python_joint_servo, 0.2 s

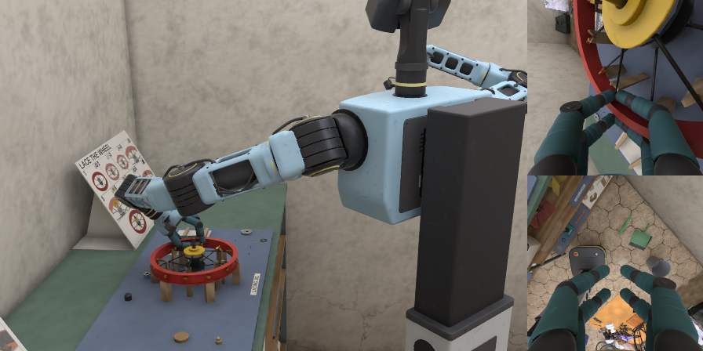R joints 112 88 -85 127 -72 111 -48, 331 -341 333, 0 0 -100, 1 -100 0, 13, tips 19 -14 131, 19 15 131, -19 15 131, -19 -14 131. L joints 61 40 -68 46 -63 90 68, 519 250 86, -21 -69 -70, 24 65 -72, 0, tips 19 8 129, 19 -7 130, -19 -6 129, -19 5 129. Torso joints 755. Base. Camera -687 904 683, 77 -56 -30, -59 -81 -2
right.servo_j([1.956, 1.540, -1.487, 2.220, -1.264, 1.931, -0.839])
right.gripper.move(0.013)
right.move_thumb(0.019, -0.014, 0.131)
right.move_index(0.019, 0.015, 0.131)
right.move_middle(-0.019, 0.015, 0.131)
right.move_ring(-0.019, -0.014, 0.131)
left.servo_j([1.057, 0.704, -1.194, 0.801, -1.098, 1.569, 1.188])
left.gripper.move(0.000)
left.move_thumb(0.019, 0.008, 0.129)
left.move_index(0.019, -0.007, 0.130)
left.move_middle(-0.019, -0.006, 0.129)
left.move_ring(-0.019, 0.005, 0.129)
torso.move(0.755)
base.move(0.000, 0.000, 0.000)

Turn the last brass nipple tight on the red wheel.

right.servo_j([1.956, 1.537, -1.488, 2.217, -1.264, 1.931, -0.839])
right.move_index(0.019, 0.014, 0.131)
right.move_middle(-0.019, 0.014, 0.130)
left.servo_j([1.058, 0.785, -1.218, 1.000, -1.173, 1.467, 1.232])
left.move_thumb(0.019, -0.004, 0.123)
left.move_index(0.019, 0.014, 0.118)
left.move_middle(-0.019, 0.013, 0.118)
left.move_ring(-0.019, -0.014, 0.118)
